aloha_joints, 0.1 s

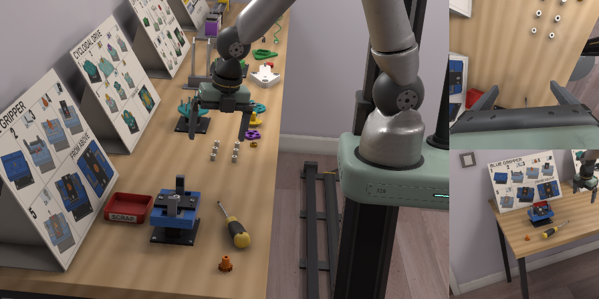R joints 76 14 -3 126 -5 33 -95, 105 -409 131, -4 -13 -99, -34 93 -11, 110. Torso joints 492. Camera 1626 -270 765, -91 -7 -40, -10 99 4
[1.322, 0.240, -0.060, 2.201, -0.095, 0.584, -1.652, 1.00, 0.492]

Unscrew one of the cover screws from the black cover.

[1.229, 0.267, -0.120, 2.153, -0.053, 0.615, -1.298, 1.00, 0.492]
